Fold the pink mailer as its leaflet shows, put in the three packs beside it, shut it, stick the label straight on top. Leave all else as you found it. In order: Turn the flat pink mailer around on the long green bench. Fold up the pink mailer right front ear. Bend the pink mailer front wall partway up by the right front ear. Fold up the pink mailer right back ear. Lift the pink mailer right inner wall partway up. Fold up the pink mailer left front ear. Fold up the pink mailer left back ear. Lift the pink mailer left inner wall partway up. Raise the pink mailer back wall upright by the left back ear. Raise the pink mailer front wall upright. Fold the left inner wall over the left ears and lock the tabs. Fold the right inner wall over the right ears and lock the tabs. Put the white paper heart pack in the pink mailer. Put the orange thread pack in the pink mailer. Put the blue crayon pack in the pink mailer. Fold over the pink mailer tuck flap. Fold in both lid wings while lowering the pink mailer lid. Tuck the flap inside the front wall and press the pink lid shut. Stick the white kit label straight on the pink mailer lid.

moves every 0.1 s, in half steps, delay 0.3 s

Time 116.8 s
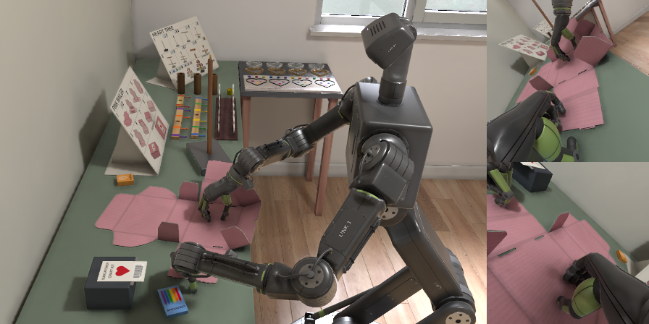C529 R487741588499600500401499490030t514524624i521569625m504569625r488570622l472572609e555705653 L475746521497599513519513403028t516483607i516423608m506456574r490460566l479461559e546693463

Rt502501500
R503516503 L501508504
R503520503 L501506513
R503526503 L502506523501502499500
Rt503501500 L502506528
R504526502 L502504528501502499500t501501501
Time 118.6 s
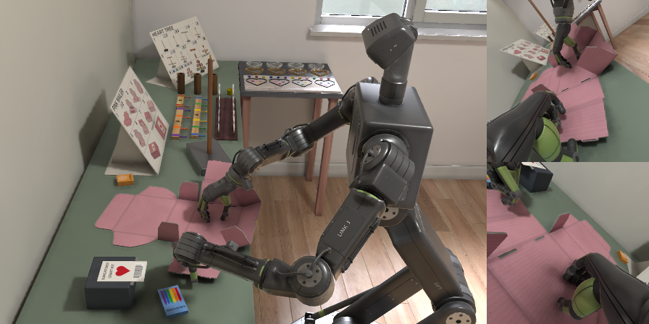C529 R486741588500600500401500489032t513523624i521570625m504569625r488570622l472572609e555705653 L475740526496599516518516403030t515485608i516423608m506456574r490460566l479461559e545692464

L509472538518500502500
Rt509506499i500501500 L505486526511500500500
R504524502t509506499 L497502497501500499500
R504522502t509506499 L493514469493500498500t500501500
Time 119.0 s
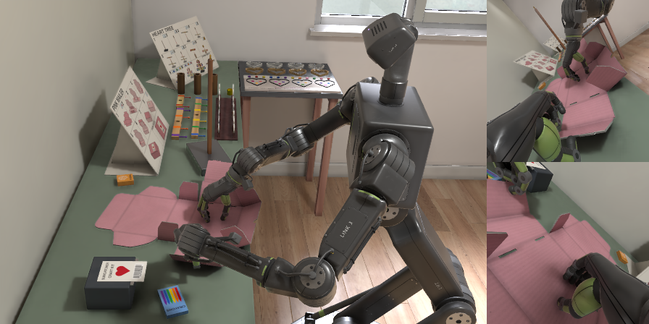C529 R486741588500600500401500489032t513523625i521570626m504569625r488570622l472572609e555705653 L476731533495596529517529406026t517481606i516423608m506456574r490460566l479461559e546692463

R504518502i499500500 L492522456487500498500t499502501
R506516503t509506499i499499500 L490528457489500500500t498501501i500501500
R507514504t505504500 L494538467491500508500t498498500i500503499m500500499r500499499
Rt502502500 L498546480491502517500t499493499i501507498m500500497r500499498l500499498
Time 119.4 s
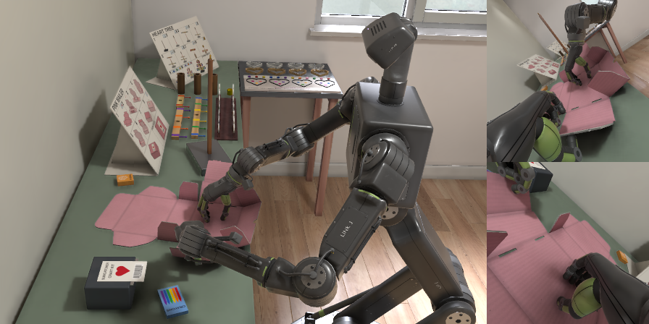C529 R486741588500600499401500489029t518526624i521571625m504569625r488570622l472572609e555705653 L476733529495596527517527405026t518481606i516423608m506456574r490460566l479461559e546692462

Rt500500501i500499500 L502538496492504515500t500486496i502514495r500500497l501500497
Rt499499500 L504522510497504508500t500498500i500503501m500500501r500500501l500500501
R504514504t498498500i500498500 L506510521500504503500t500504501i500499502
Rt496496500i500497500 L508504529501506501500t501499501i500503501m501500500r499500500l500500501
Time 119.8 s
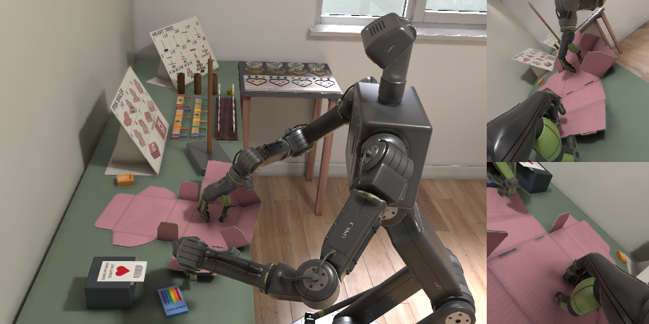C529 R486741588499600499401499489026t521529624i521571625m504569625r488570622l472572609e555705653 L474741523489597521514523404021t516478606i517428606m506456573r490460565l478461558e548693462

Rt495496500 L509492524506506500500t501488497i502513495m500500497r500500497l501500498
Rt494496501 L508482517511506500500t500498500i500504500m500500501r500500501l501500500
Rt494496501 L507478513513508502500t500501501r500500502l500500501
Rt494496501 L505478511513508502500t501500500i500499501m500500501r500500501l500500501
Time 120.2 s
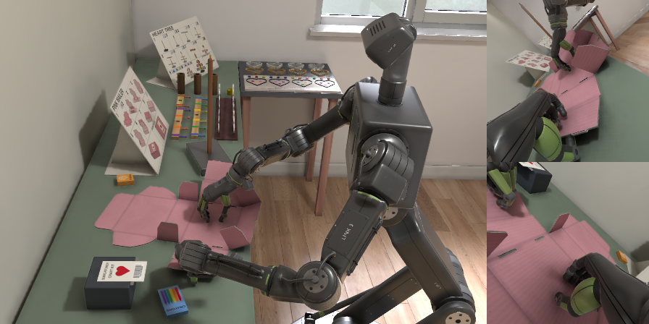C529 R486741588499600499401499489027t521528624i521570625m504569625r488570622l472572609e555705653 L475743528487597522510524403015t517475606i517433607m506456573r490460565l479461559e548695464

Rt494496501 L504480510508504500500t502490496i502509496m500500497r500500497l500500498
Ri500499500 L504484507506504500500t501486494i502512494
Rt496496500 L503480506506504500500t502484493i503514493m500500497r500500497l501500497
L503474506506506500500t501489495i501508496m500500497r500500497l501499497
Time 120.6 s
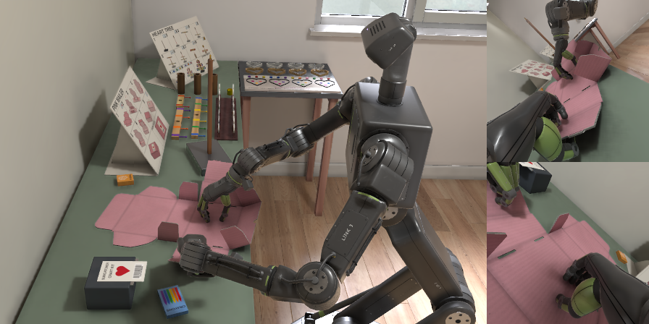C529 R486741588499600499401499490029t516526624i521569625m504569625r488570622l472572609e555705653 L476739530488594532505532406010t517472606i518437606m506456573r490460565l479461559e548696464

Rt498496500 L503474506t501489495i500505498m500500497r500500497
Rt498497501i500501500 L503478503503504500500t501487492i498505498m500500497r500500497l500500498
L501486501503502500500t502483490i502512496m500500497r500499497l500500498
Rt499497501i500502500 L501494499503500500500t503480487i503515494m500500497l500500498
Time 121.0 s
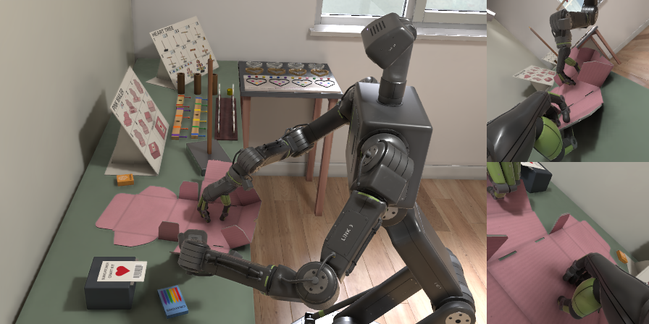C529 R486741588499600499401499490029t514524624i521567625m504569625r488570622l472572609e555705653 L477735532489593536502536407000t518464604i521448601m506456569r490459561l479460555e548695464

Rt499496501 L501496499503500500500t503479486m500500497r500499497l500499498
Lt503477484i503516492m500500497r499499498
Rt499495501 L500498500501500499500i503516491m500499497l500499499
Lt504477482r499499499l500499499
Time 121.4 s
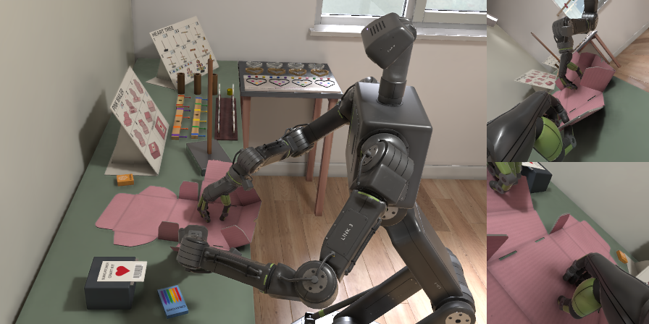C529 R486741588500600499401500490029t514525624i521569625m504569625r488570622l472572609e555705653 L477733532489592538500538408000t518463606i520448604m506456566r490459558l479460553e548696464

Ri500501500
Rt499495501i500501501
L501494501
L503484509500498500500
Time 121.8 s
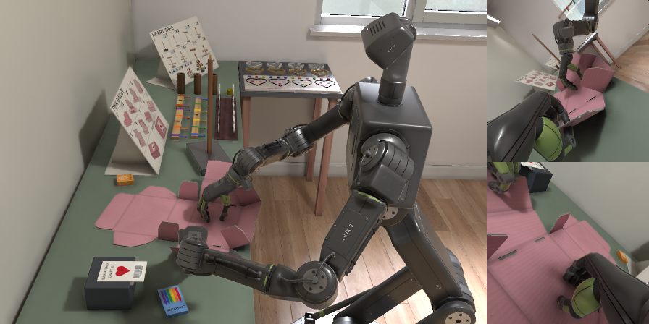C529 R486741588500600499401500490029t514525624i521569625m504569625r488570622l472572609e555705653 L477733532490591539500539408000t517464607i520449605m506454563r490458556l478459551e548696465

Rt500495501 L506472519e499488490
L509462530492498500500
Rt500495501i500502500 L510458540480500499500
Ri500503500 L510462546472500499500
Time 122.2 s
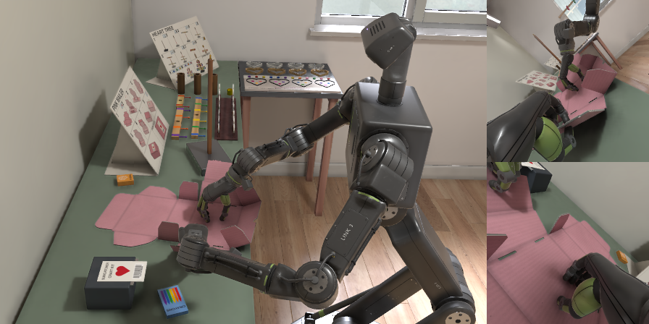C529 R486741588499600499401499490030t514525624i521568626m504569625r488570622l472572609e555705653 L478730533489591539501539408000t517464607i520449605m506454563r490457556l478459551e548695464

L510470548468500497500
Rt501495501 L510476548466500496500
L508480550466498499500
Rt502495501i501501500 L509484554468498497500
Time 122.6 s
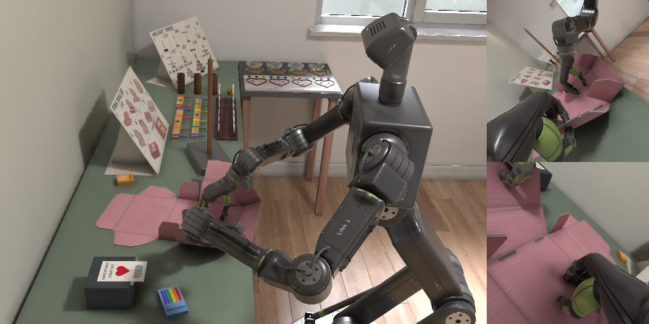C529 R486741588500600500401500489031t513524624i521570625m504569625r488570622l472572609e555705653 L479723541489597521501522402000t517465607i520450605m507453562r490457556l478459551e541689464

L509488557470500498500
Rt503495501 L508494553479500498500
L507500537
Ri500499500 L500508492506498497500t504475480i503512491
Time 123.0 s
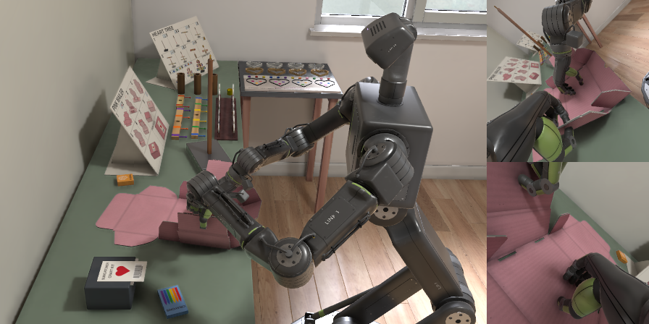C529 R486741588500600500401500489031t513524624i521570625m504569625r488570622l472572609e555705653 L481719550489599498501498400000t517465607i520451605m507453562r490457556l478459551e531684473

Rt503496501i499499500 L495514450517500498500t503480486i502510493m500501501
L493518443524500499500t501493496i501504498m500500501
Ri499499500 L496518457526500498500t500501500i500499500
L498516469526500498500t500504500i499497500
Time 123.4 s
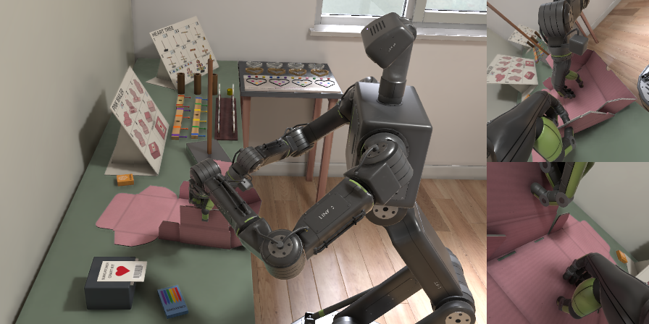C529 R486741589500600499401500489031t515524624i522570625m504569625r488570622l472572609e555705653 L481719550489599499501499400000t517465607i520450605m506453562r490457556l478459551e532685472

L498514472524498499500t500505500i499495501
Rt504497501 L498502477518498499500t499513499i497483502m500502506r500501502l500500503
L499484482513500502500t500511500m500501506r500502506l500501503
L499460487t500506500i498488502m500502508r500500505l501502506
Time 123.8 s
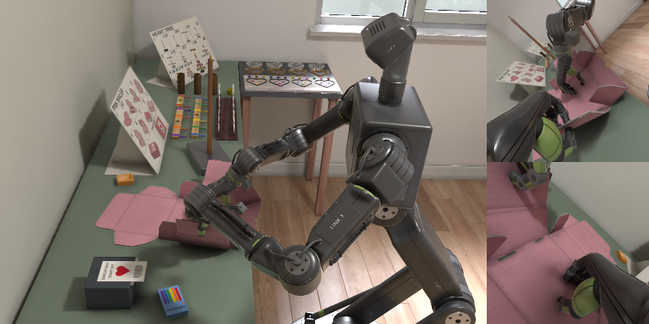C529 R486741589500600500401500489031t514523625i521569625m504569625r488570622l472572609e555705653 L479722542489598517501518402003t517469608i520448605m507453562r490457556l478459551e540688465

L495444494500500500500t500500499r500501503
L473452517493502498500t500498499m500501504r500500502l500500503
Rt504497501 L446474542485504498500t500497499i500499500m500501503r500500502l500500502
Ri501499500 L430496557482506498500r500500502l500500502
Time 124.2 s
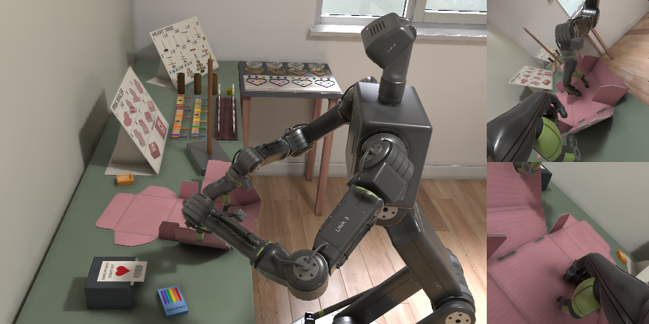C529 R486741589500600500401500489031t514524625i521569625m504569625r488570622l472572609e555705653 L478715539489597523501523403019t517478607i517433607m507456571r490459562l479461556e540686463

L424508563483506499500t500498500r500500502
Rt504498500 L424516563483506499500m500500501r500500502
L429518561483506499500r500500502
Rt504498500i499501500 L437530553484504501500
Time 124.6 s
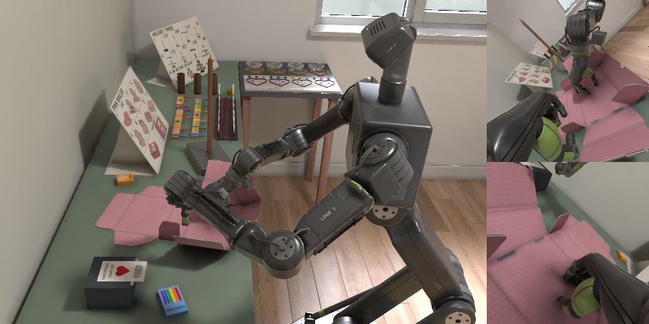C529 R486741589500600500401500489031t515523625i521569625m504569625r488570622l472572609e555705653 L465713550491599512498512401016t517475606i517432608m507457573r490459564l478461559e525682480

L449544542487502501500r500501501
Rt504499501 L472544523
L493534507
L502520496500500503500
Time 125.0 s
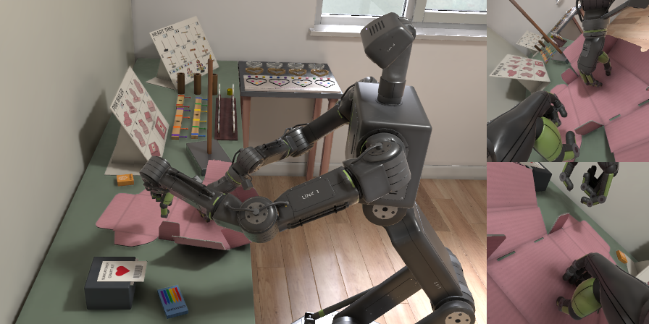C529 R486741589500600499401500489031t515523624i521569625m504569625r488570622l472572609e555705653 L450721562493600501494500400015t517475607i517432608m507456574r490460566l478461559e515676502

Rt504499501
hold
hold
R508518509 L503514500t500495500i500505500
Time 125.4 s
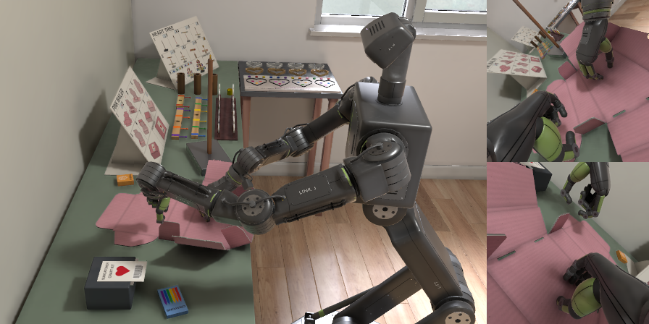C529 R486741589500600500401500489031t515524624i521569625m504569625r488570622l472572609e555705653 L450725561491600500494500400015t517475606i517432608m507456574r490460566l478461559e515677504

R509520513 L501530499
R509522513t502498500 L501538499
Rt500497500i501500500 L501534499t500500499
Rt498496500 L503520500t501493496i502508496m500500498r500500498l501500499
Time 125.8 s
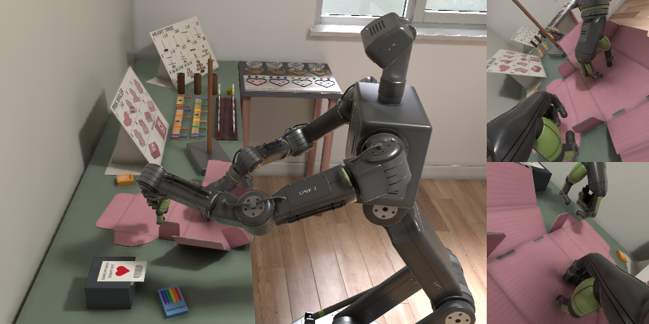C529 R487741590500600499401500489029t518526625i521570625m504569625r488570622l472572609e556705654 L450728561491600500494500400011t517471607i517435608m507456574r490460566l478461559e516678505

Rt497496501 L501506501t500500499i500503499m499500500r500500499l501500500
Rt496496501 Lt501492497i502510496m500500498r500500498l501500499
R507520504503500497500t495496501 Lt500501501i499500501m500500501r500500501l500500501
Rt494496501 Lt501493498i501506498m500500499r500500499l500500499
